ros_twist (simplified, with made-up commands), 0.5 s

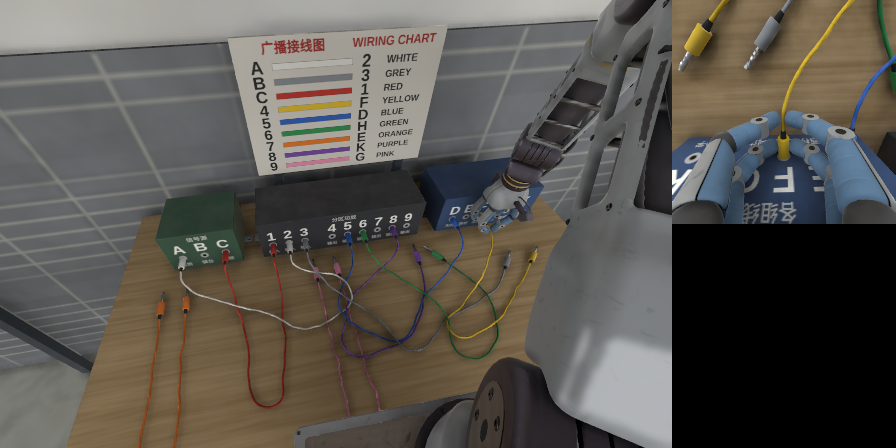R 730 -311 50, 11 0 -99, -1 100 0, 4, tips 18 -11 146, 18 9 145, -18 13 146, -18 -14 146. Base. Head -10 47. Camera 251 176 637, 67 -12 -73, -17 -99 0

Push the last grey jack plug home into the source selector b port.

twist: {linear: {x: -0.097, y: 0.000, z: 0.073}, angular: {x: 0.01, y: 0.05, z: -0.26}}
gripper: {position: 0.029}
thumb: {thumb_x: 0.001, thumb_y: -0.012, thumb_z: 0.001}
index: {index_x: 0.000, index_y: 0.012, index_z: 0.000}
middle: {middle_x: 0.000, middle_y: 0.012, middle_z: 0.001}
ring: {ring_x: 0.000, ring_y: -0.011, ring_z: 0.002}
cmd_vel: {linear: {x: 0.000, y: 0.000}, angular: {z: 0.000}}
head: {pan: 0.00, tilt: 0.00}
